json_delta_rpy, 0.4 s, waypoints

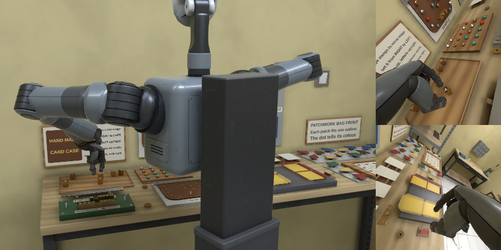R 318 -457 223, 1 0 -100, -65 -76 0, 12, tips 16 26 123, 25 66 125, 6 44 75, -13 40 67. L 635 39 72, 2 -1 -100, -58 82 -2, 12, tips 16 -26 123, 25 -66 125, 6 -44 75, -13 -40 66. Base. Camera -787 705 578, 77 -61 -21, -62 -78 0

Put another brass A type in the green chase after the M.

{"right": {"position": {"x": 0.2, "y": 0.3, "z": -0.1}, "thumb": {"thumb_x": 0.1, "thumb_y": -0.2, "thumb_z": 0.0}, "index": {"index_x": -0.3, "index_y": 0.6, "index_z": 0.0}, "middle": {"middle_x": 0.0, "middle_y": 0.0, "middle_z": -0.4}, "ring": {"ring_x": -0.2, "ring_y": 0.0, "ring_z": 0.1}}, "left": {"position": {"x": 18.1, "y": -10.2, "z": -13.7}, "rotation": {"roll": -0.3, "pitch": 0.6, "yaw": 9.2}, "thumb": {"thumb_x": 0.1, "thumb_y": 0.0, "thumb_z": 0.0}, "index": {"index_x": 0.0, "index_y": 0.1, "index_z": 0.0}, "middle": {"middle_x": 0.0, "middle_y": -0.4, "middle_z": -0.8}, "ring": {"ring_x": 0.0, "ring_y": 0.0, "ring_z": 0.1}}}
